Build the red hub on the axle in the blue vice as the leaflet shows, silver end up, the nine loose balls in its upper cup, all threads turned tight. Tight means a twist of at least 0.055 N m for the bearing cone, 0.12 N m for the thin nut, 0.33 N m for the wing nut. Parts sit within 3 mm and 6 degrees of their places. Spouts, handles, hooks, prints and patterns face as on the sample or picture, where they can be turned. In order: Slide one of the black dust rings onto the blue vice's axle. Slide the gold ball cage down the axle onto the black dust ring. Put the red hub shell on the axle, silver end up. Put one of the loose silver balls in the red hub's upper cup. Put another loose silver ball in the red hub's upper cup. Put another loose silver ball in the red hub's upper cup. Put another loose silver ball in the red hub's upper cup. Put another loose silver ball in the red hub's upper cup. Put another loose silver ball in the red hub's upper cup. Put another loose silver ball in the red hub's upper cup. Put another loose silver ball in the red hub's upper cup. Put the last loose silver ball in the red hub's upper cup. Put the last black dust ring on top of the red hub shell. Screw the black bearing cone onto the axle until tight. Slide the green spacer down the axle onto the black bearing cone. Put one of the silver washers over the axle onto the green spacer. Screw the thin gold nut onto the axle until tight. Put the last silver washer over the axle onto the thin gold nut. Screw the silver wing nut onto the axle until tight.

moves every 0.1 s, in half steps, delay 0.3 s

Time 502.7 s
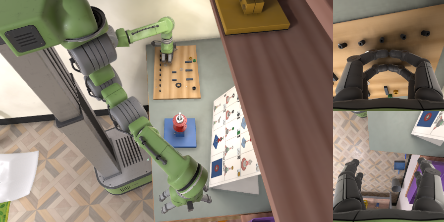C557 R499698295500600500598500521126t518426647i518574647m482574647r482426647e455661352 L481761508500600500515500599001t519509631i518492631m482493631r482506631e410691479

L502472478
L506454450500496500500e493494487
L508438416500490500500e489492483
L510430390498488500500
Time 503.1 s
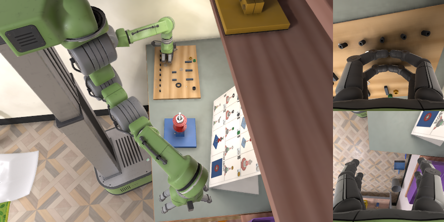C557 R499698295500600500598500521126t518426647i518574647m482574647r482426647e455661352 L481761508500600500515500599001t519509631i518492631m482493630r482506630e410690479

L511434380498484500500
L513438375498482500500
L513442373498480502500
L513446371498480502500
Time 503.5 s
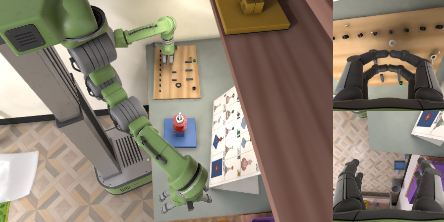C557 R499698295500600500598500521126t518426647i518574647m482574647r482426647e455661352 L484748491501600501510499600001t519509631i518492631m482493631r482506631e407688476

L514450369498478500500
L514452369498478500500
L514454367496478500500
L514456367496478500500
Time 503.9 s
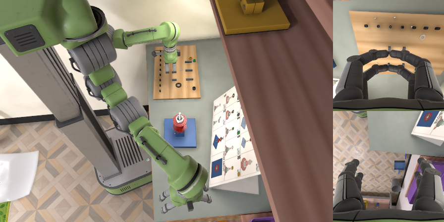C557 R499698295500600500598500521126t518426647i518574647m482574647r482426647e455661352 L487736464500600501496499600001t519509631i518492631m482493631r482506631e410682471

L514456367498478500500
L514458365498480500500
L514460363498480500500e553460432
L512464365498482500500e552460426
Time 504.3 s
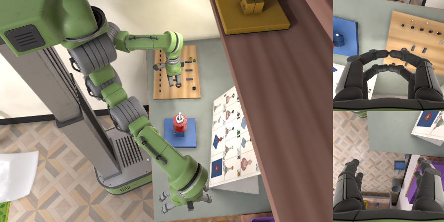C557 R499698295500600500598500521126t518426647i518574647m482574647r482426647e455661352 L490726436500600501480499598001t519509631i518492631m482493631r482506631e419675463

L514464367498484500500e550454421
L511470382496486500500e543454429
L509476410
L504486446498496498500
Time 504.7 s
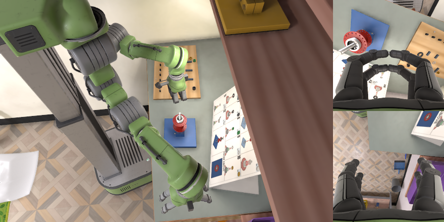C557 R499698295500600500598500521126t518426647i518574647m482574647r482426647e455661353 L493719410500600501467499594001t519509631i518492631m482493631r482506631e430666449

L499492480
hold
L498498504498500500500
hold
